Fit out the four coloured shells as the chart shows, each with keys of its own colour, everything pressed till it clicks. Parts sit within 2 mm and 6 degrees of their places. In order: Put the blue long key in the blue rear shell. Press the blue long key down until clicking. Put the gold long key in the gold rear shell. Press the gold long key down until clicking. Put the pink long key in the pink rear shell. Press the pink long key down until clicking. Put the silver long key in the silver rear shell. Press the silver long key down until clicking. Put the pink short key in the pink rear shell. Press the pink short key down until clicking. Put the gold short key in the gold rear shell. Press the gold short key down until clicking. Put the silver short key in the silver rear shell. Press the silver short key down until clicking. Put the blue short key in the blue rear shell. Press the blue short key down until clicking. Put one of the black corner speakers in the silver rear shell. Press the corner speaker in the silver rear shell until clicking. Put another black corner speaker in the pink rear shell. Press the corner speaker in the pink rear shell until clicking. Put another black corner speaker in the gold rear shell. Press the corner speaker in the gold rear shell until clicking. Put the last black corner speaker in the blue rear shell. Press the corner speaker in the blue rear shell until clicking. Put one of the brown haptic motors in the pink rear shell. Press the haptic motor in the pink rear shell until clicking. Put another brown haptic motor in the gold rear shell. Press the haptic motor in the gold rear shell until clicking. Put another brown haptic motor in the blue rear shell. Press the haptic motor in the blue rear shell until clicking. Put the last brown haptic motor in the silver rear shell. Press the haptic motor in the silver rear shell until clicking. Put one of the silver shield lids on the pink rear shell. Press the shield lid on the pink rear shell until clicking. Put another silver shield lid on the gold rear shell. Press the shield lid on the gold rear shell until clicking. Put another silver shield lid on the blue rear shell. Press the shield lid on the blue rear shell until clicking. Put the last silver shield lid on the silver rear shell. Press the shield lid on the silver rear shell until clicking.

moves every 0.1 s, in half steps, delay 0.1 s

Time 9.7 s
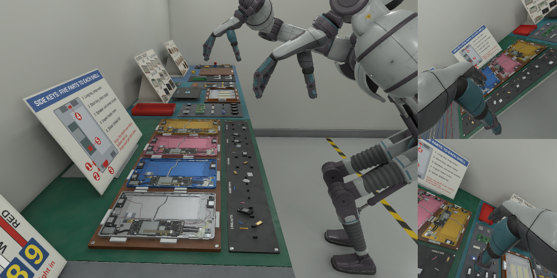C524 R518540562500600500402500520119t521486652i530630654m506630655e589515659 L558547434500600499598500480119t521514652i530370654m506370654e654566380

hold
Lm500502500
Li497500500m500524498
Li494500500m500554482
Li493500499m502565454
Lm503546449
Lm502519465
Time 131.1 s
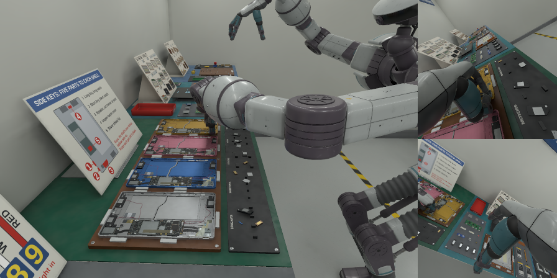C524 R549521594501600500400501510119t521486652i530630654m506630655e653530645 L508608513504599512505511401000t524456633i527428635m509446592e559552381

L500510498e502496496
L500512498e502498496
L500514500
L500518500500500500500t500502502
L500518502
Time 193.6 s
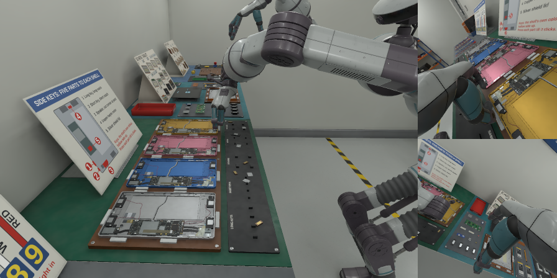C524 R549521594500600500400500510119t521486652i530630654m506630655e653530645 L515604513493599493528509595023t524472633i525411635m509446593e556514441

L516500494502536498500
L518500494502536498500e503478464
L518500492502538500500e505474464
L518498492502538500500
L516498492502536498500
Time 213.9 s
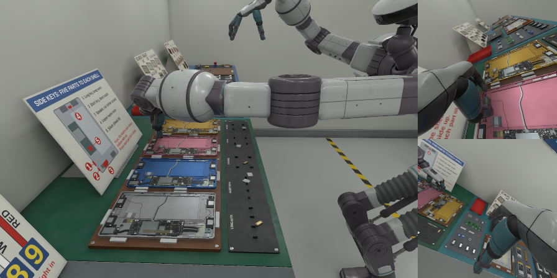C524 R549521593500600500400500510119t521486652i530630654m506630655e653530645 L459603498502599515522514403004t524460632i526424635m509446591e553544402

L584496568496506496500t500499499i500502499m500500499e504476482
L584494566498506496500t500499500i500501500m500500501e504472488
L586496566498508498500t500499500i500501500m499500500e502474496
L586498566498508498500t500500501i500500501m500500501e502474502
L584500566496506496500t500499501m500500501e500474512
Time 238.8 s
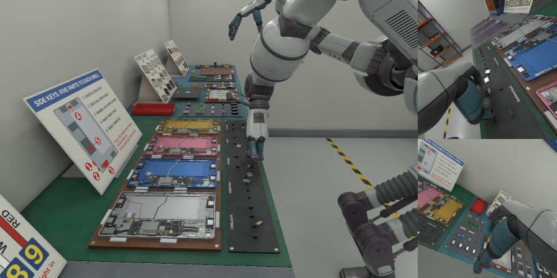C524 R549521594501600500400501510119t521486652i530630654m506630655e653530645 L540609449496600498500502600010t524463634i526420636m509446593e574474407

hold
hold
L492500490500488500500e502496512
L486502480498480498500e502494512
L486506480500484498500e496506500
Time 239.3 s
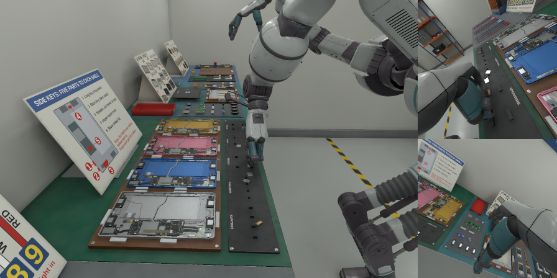C524 R549521594500600500400501510119t521486652i530630654m506630655e653530645 L539609447496600498494502600010t524463634i526420636m509446593e574474407

L490510484500494498500e492514488
L494512490
L498512496
L498510500
L498508502
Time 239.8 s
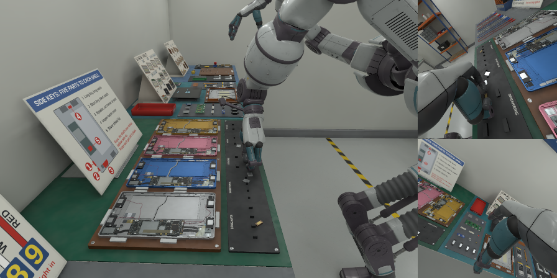C524 R549521594501600500400501510119t521486652i530630654m506630655e654530645 L537612444497600497490502599010t524463634i526420636m509446593e573476406

hold
hold
Lt500498500i501502500
Lt500495500i501506500
hold
Li500506500
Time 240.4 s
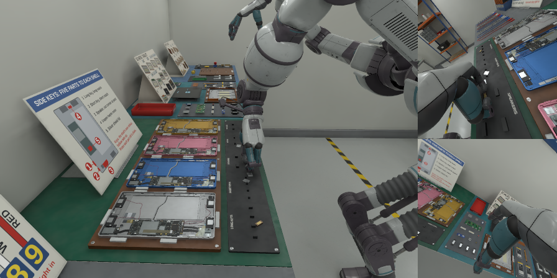C524 R549521594501600500400501510119t521486652i530630654m506630655e654530645 L537612445497600497490503599007t524461634i527422636m509446593e573476407

Lt500502499i500501499
Lt500500498i500503498m500500499
Lt500498498i501503498m500501496
hold
Lt500496499i500503499m500500496
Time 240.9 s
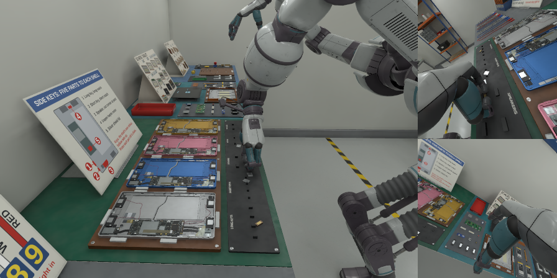C524 R549521594501600500400501510119t521486652i530630654m506630655e654530645 L537612445497600497490503599004t524461633i527426635m509446592e573476407

Lm500500496
Lm500500496
Li501504499m500500496
hold
L502494500i501504498m500499497
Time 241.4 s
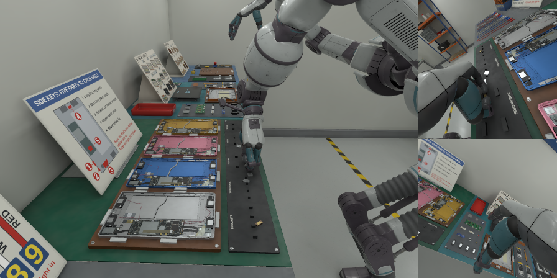C524 R549521594501600500400501510119t521486652i530630654m506630655e654530645 L537612445497600497490503599004t524461633i527426636m509447585e573476407

L502486500
L496476500500502500500
L486466498500506500500m500499499e507500468
L478468495500516500500e499518442
L474480493500528500500e494536428
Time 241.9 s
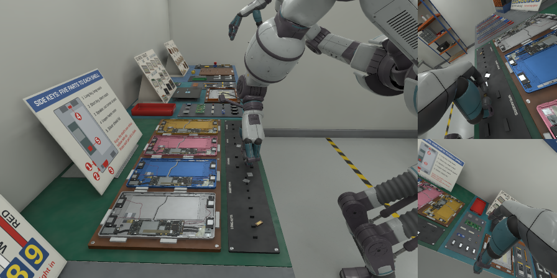C524 R549521594500600500400501510119t521486652i530630654m506630655e654530645 L536607445497600497492503600005t524461633i527426636m509445582e574475404

L474492491500538500500e492546424
L472496493500540500500e492552422
L470496495500540502500e494554424
L470496495500540502500e496560424
L468496493500540502500e498566426
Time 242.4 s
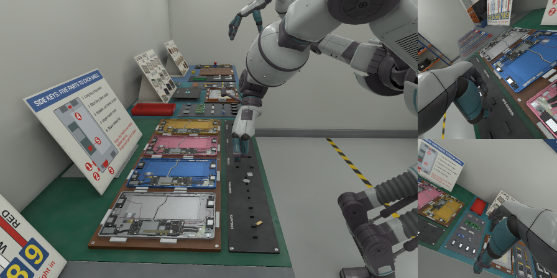C524 R549521594500600500400500510119t521486652i530630654m506630655e654530645 L529604444497600498523502597005t524461633i527426636m509445581e573486385

L466498493500540500500e502564426
L464500493500540500500e504566430
L462500493502540502500e508568432
L460500493502540502500e512568432
L458500493502542502500e513572436
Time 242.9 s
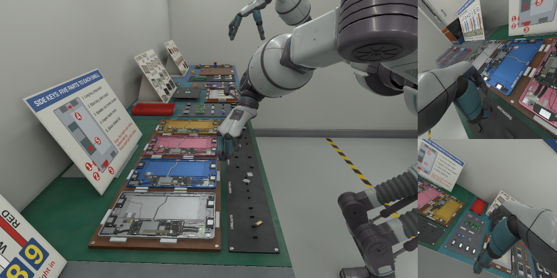C524 R549521594500600500400500510119t521486652i530630654m506630655e654530645 L520603443497600499556502583005t524461633i527426636m509445581e573503367

L456500493502542502500e517556444
L456500493502540502500e519534456
L456498495502540502500e519516468
L456498495502540502500
L454500495502542502500
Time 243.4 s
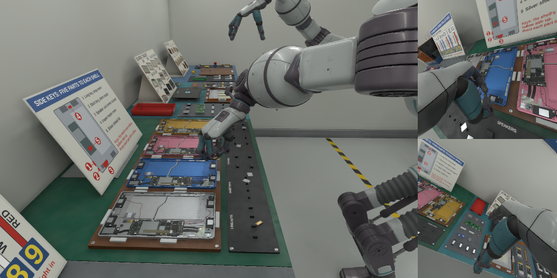C524 R549521594500600500400500510119t521486652i530630654m506630655e653530645 L508602441497600501582502557005t524461633i527426636m509445581e577514355

L452500495502542502500
L452500495502540502500e517506476
L454500495502540502500
L454500495502540502500
L454502495502540502500
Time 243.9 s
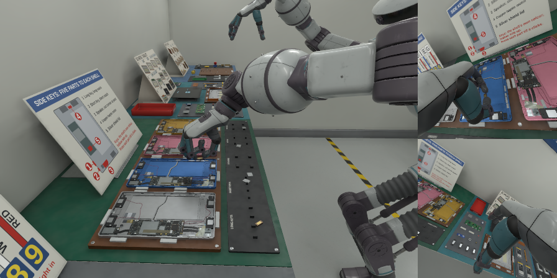C524 R549521594500600500400500510119t521486652i530630654m506630655e654530645 L496602441498600502597502524005t524461633i527426636m509445581e581516349

L452502495502540502500e508506488
L452502495502542502500
L454500495502542500500
L454500495502540500500
L454500497502540502500
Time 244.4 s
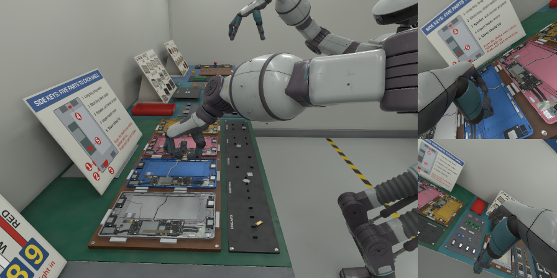C524 R549521594500600500400501510119t521486652i530630654m506630655e654530645 L484602440499600502599501488005t524461633i527426636m509445581e582518347

L456502497502540502500
L456502497502540500500e488512512
L456502497502540500500
L458502497502540502500
L460502495502540502500
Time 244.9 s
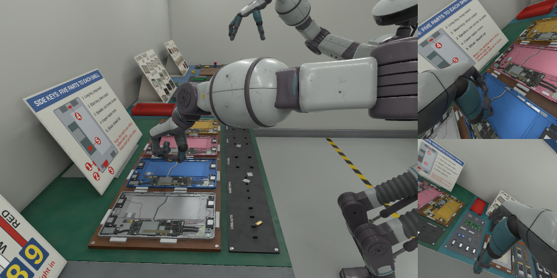C524 R549521594501600500400501510119t521486652i530630654m506630655e653530645 L473602439500600503588501453005t524461633i527426636m509445581e579522349

L464504495500540500500
L466504497500540500500
L466504499500540500500t501496498e471542533
L466504497500540500500e471536539
L470504499500540500500
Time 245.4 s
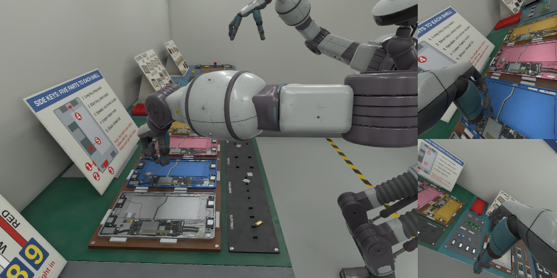C524 R549521594501600500400501510119t521486652i530630654m506630655e653530645 L463603438501600503566501425005t524461633i527426636m509445581e573534355

L472508497500540500500
L474506499500540500500
L474506499498540500500
L476508501498540500500
L478510499498538500500
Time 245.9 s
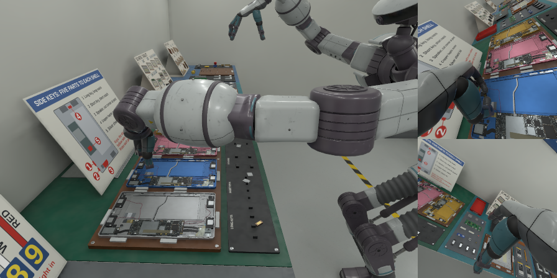C524 R549521594501600500400501510119t521486652i530630654m506630655e653530645 L456604438502600503534502406005t525461633i527426636m509445581e564543369

L482514500498532500500
L484518500498522500500
L490518500498512500500
L496510500
hold
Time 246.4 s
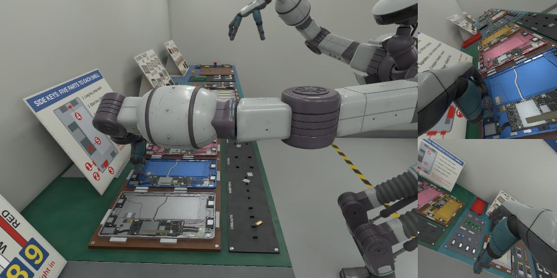C524 R549521594501600500400501510119t521486652i530630654m506630655e653530645 L451608438503600503510502401005t525461633i527426636m509445581e557548387

hold
L500500500498500500500
L500502500498504500500
L500506498498510500500
L500506498500510500500
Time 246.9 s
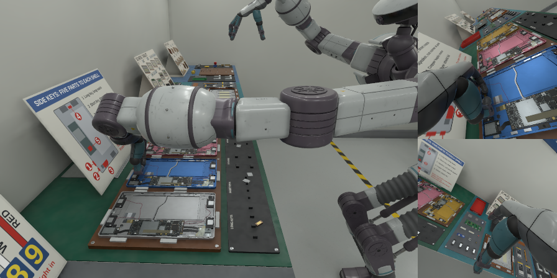C524 R549521594501600500400501510119t521486652i530630654m506630655e653530645 L451608438503600501508501400005t525461633i527426636m509445581e556548388

L500506498
Lt500498499i500502499
Lt500501500i500501500
L500500500i500499500
Lt500501500
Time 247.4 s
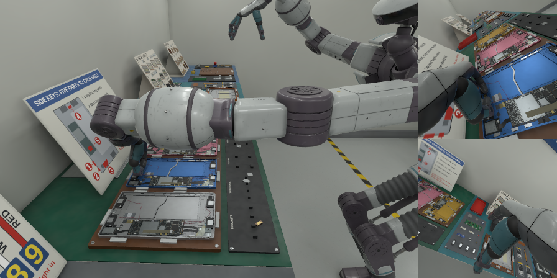C524 R549521594501600500400501510119t521486652i530630654m506630655e653530645 L451609437503600501504501400005t525461633i527427636m509445581e555549391

Lt500502500i500497500m500500501
Lt500503500i499495500m500501506
Lt500501500m500500507
Lm500500507
L498498500504494500500m500500505e502494488
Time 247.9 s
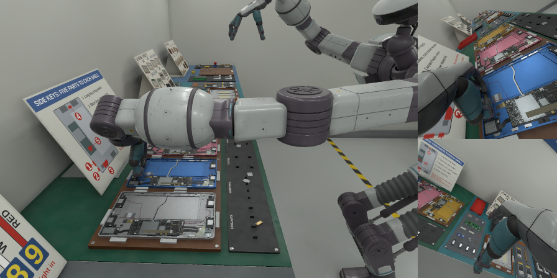C524 R549521594501600500400501510119t521486652i530630654m506630655e653530645 L451609437503600501504501400010t524464633i526422636m509446586e555549391

L496494498512484500500m500500504
L492490498520474500500
L492494502522472501500
L490496512518478500500m500500501
L489498528510488500500
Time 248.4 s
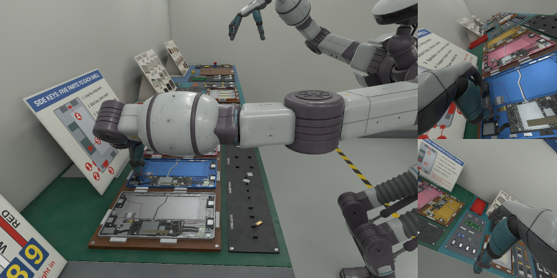C524 R549521594500600500400501510119t521486652i530630654m506630655e654530645 L450608438502599512519512403010t524463633i526421636m509445592e558550382

L491500530
L496502518
L498506502
L500508498
L500512498
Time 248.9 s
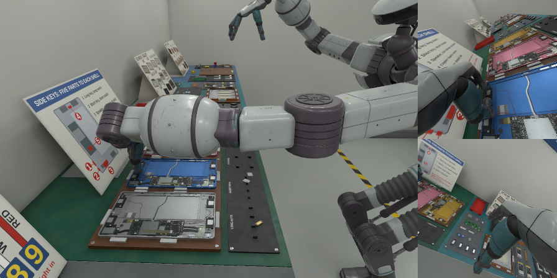C524 R549521594501600500400501510119t521486652i530630654m506630655e654530645 L448608443501599517524516404010t524463633i526421636m509445593e558552383

L500512500
L500514500
L500516500
L500516500t499502502
L500516502
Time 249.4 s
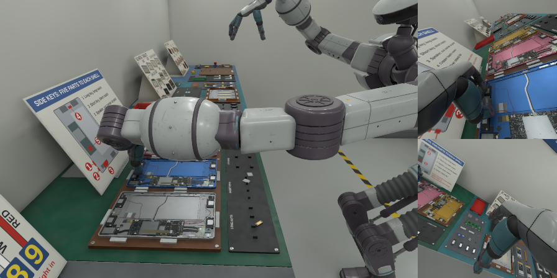C524 R549521594500600500400500510119t521486652i530630654m506630655e654530645 L448609443501599517524516404008t525461631i526421636m509445593e558553383

Lt499503503
hold
Lt500504504
hold
Lt500505504
L500520500t500505504
L500526500
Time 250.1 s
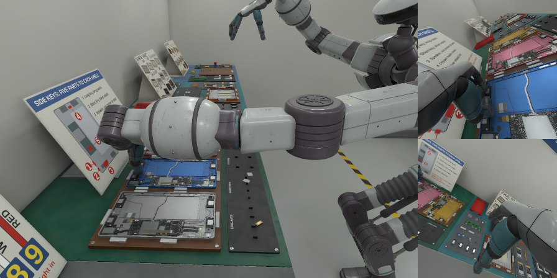C524 R549521594500600500400500510119t521486652i530630654m506630655e654530645 L448609443501599516524516404007t524461632i526421636m509445593e558553383

L500528500t500506505
hold
L498528502t500508505
hold
L500528502t499509506
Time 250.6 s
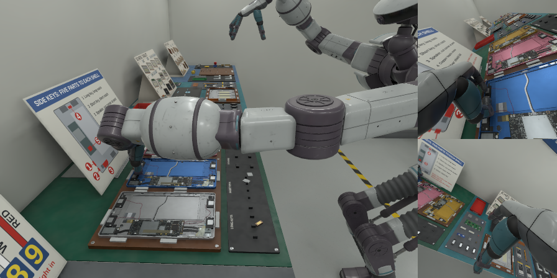C524 R550521594500600500400500510119t521486652i530630654m506630655e654530645 L448609443501599516524515404007t524460632i526421636m509445593e558553383

Lt499509506
L500522500t499510506
L500506500e502496492
L498492494500500500500
L491486476492500500500t500508504
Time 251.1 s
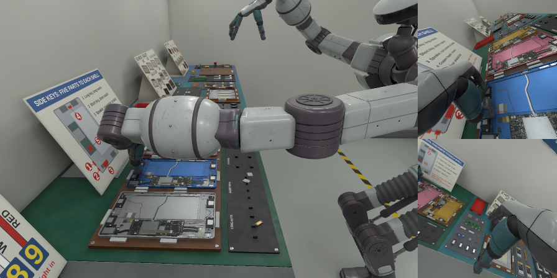C524 R549521594500600500400500510119t521486652i530630654m506630655e654530645 L448609443501599516524515404010t524463634i526421636m509445593e558552383

L487488462486500498500
L487492464482500498500t500498499
L489500472482500498500t500494496
L492502484t500493496
hold
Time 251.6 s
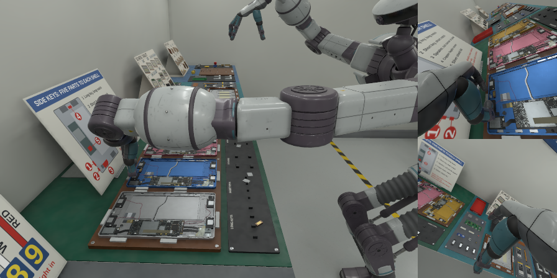C524 R549521594500600500400501510119t521486652i530630654m506630655e653530645 L445607435503600504525504403014t524468636i526421636m509445593e556548388

L500502498498500500500
hold
hold
hold
hold
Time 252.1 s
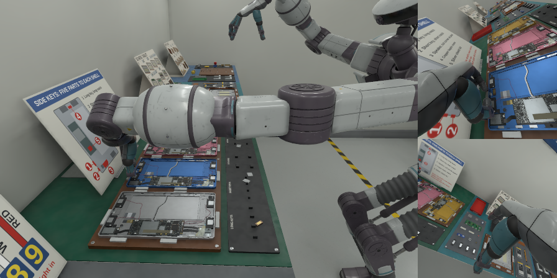C524 R549521594500600500400501510119t521486652i530630654m506630655e653530645 L445607434503600502525502403010t524464634i526421636m509445593e556547389

hold
hold
hold
L510498506500512500500
L522500513500526500500
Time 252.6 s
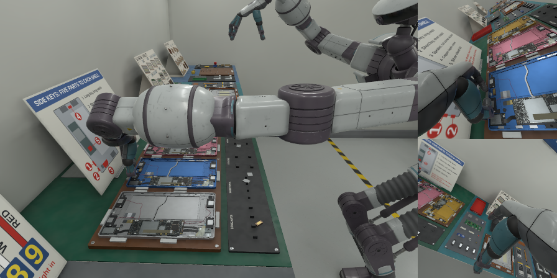C524 R549521594501600500400501510119t521486652i530630654m506630655e653530645 L445607434503600502525501403010t524464634i526421636m509445593e556547389

L524506517500528500500
L520510512500522500500
L512508506
L504502502500504498500
hold
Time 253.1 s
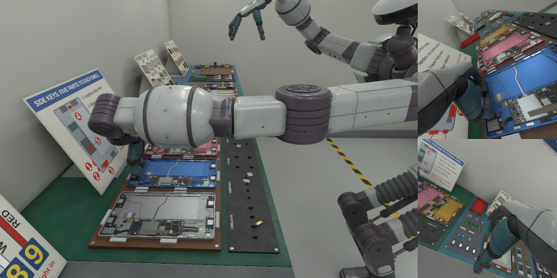C524 R549521594501600500400501510119t521486652i530630654m506630655e653530645 L450608437503600502506502400010t524464634i526421636m509445593e555549392

hold
L500502500
hold
L500504500
L500506500
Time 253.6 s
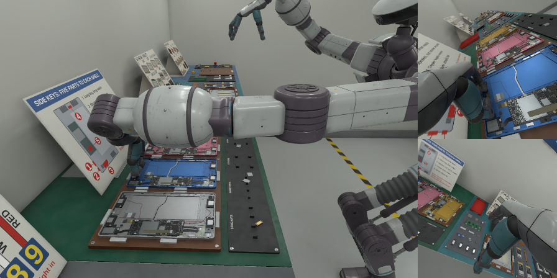C524 R549521594501600500400501510119t521486652i530630654m506630655e653530645 L450608437504600502506502400010t524464634i526421636m509445593e555549394

L500506500
L500504500
Lt500501500i500502500
Lt501498500i501506500
hold
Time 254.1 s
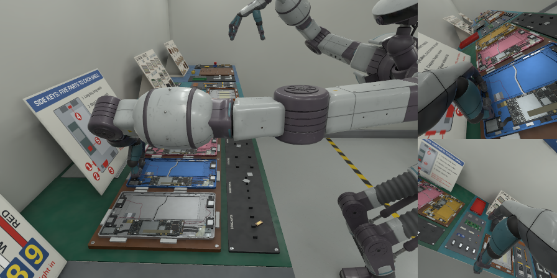C524 R549521594501600500400501510119t521486652i530630654m506630655e653530645 L450609437504600502506502400010t524464634i526421636m509445593e555549394

Lt500496500i501506500
Lt500496500i501506500
Lt500496500i501506500
Lt500499498i500502498
Lt500497497i500503497m500500496
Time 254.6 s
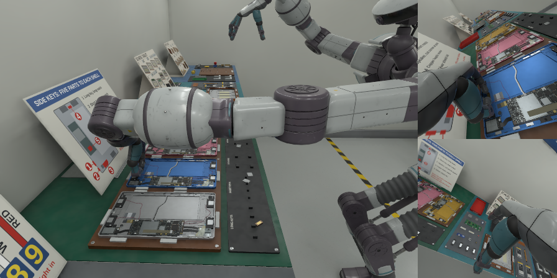C524 R549521594501600500400501510119t521486652i530630654m506630655e653530645 L450609437504600502506502400004t524461635i527428637m509445593e555549394

hold
Lt501494498i501505498m500500496
Lm500500496
hold
Lt500495498m500500496
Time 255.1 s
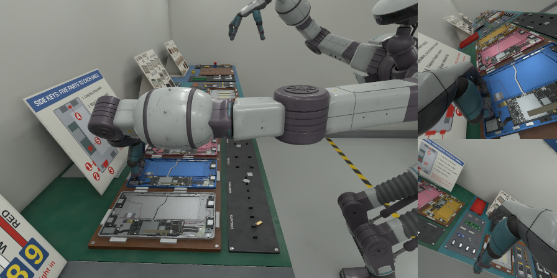C524 R549521594501600500400501510119t521486652i530630654m506630655e653530645 L450609437504600502506502400004t524461634i527428636m509445588e555549394

hold
L500498500m500500496
L500494500500500502500
L496494502500502508500
L496496504500502512500e511490464
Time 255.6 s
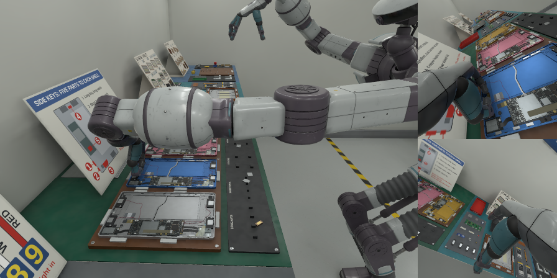C524 R549521594501600500400501510119t521486652i530630654m506630655e653530645 L450609437503600502506502400004t524461634i527428636m509445582e555549393

L498498502502502510500
hold
L500502500
hold
hold
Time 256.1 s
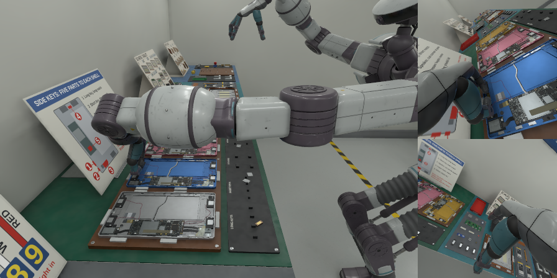C524 R549521594500600500400501510119t521486652i530630654m506630655e654530645 L449608437497600503504503400004t524461634i527428636m509445581e556548388

hold
L500502500500502500500
L500504502500504500500
L500506502
L498504500t501496499i501504498
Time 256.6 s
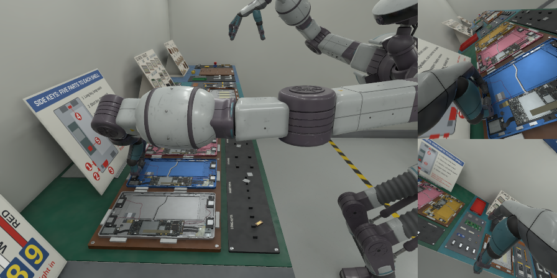C524 R549521594501600500400501510119t521486652i530630654m506630655e653530645 L449609438497600503503503400004t524461634i527428636m509445581e556548389

Lt500499499i500501499
L500500500t500501500i500499500
hold
Lt500501500i500498500
Lt500503500i499494500m500501505
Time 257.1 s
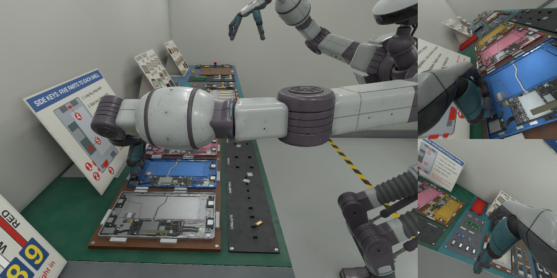C524 R549521594501600500400501510119t521486652i530630654m506630655e653530645 L449609438497600503503503400005t524462634i527427636m509445581e556549390

Lt500504500i499493500m500500507
Lt500502500i499495500m500500508
Lt500499500i500498499m500500506
hold
L500500500500498500500m500500502
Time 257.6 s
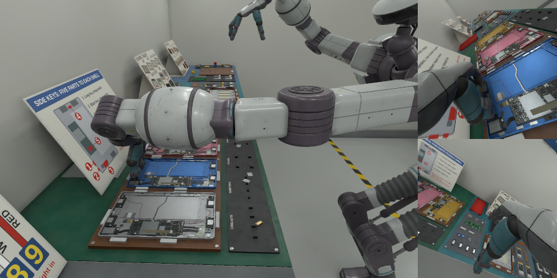C524 R549521594501600500400501510119t521486652i530630654m506630655e653530645 L449609438497600503503503400010t524464634i526420635m509446591e556549390

L498496498508488496500
L494492496516478492500
L492492500520472492500m500500501
L494496510520474492500
L500500520512484496500
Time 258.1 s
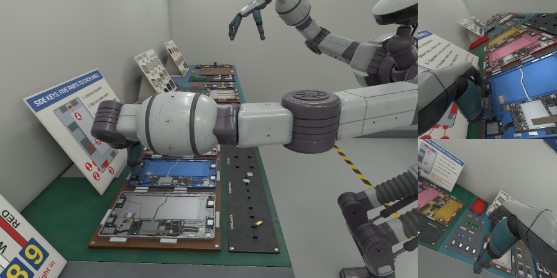C524 R549521594500600500400501510119t521486652i530630654m506630655e654530645 L448608438501599513519513403010t524463634i526420635m509446593e557550385

L501500530
L501500524
hold
L500508500
L500510498
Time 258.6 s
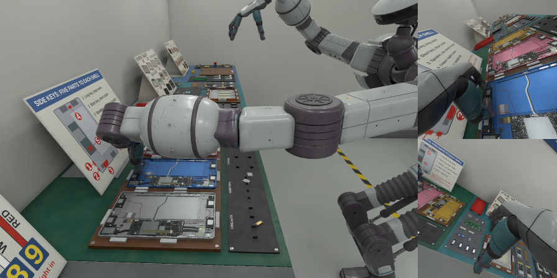C524 R549521594501600500400501510119t521486652i530630654m506630655e654530645 L448608443501599516523516404009t524463634i526420635m509446593e558552383

L500514500e502500500
L500516500
L500518502
L500520502
hold
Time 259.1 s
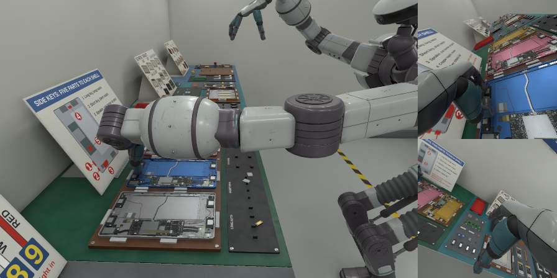C524 R549521594500600500400500510119t521486652i530630654m506630655e653530645 L448609443501599516523516404007t524461631i526420635m509446593e558552383

Lt501503503
hold
Lt501504504
Lt500505504
hold
L500522502t500506504
L500528500
L500530500t500506504
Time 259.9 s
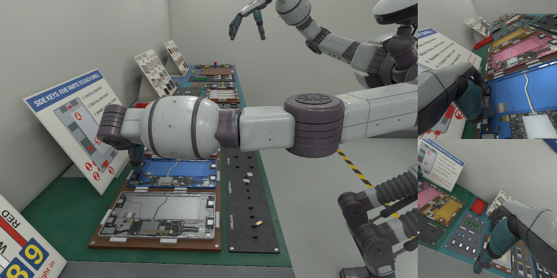C524 R549521594500600500400500510119t521486652i530630654m506630655e654530645 L448609443501599516523515404007t524461632i526420635m509446593e558552383

Lt500507505
hold
Lt500508506
Lt500509506
hold
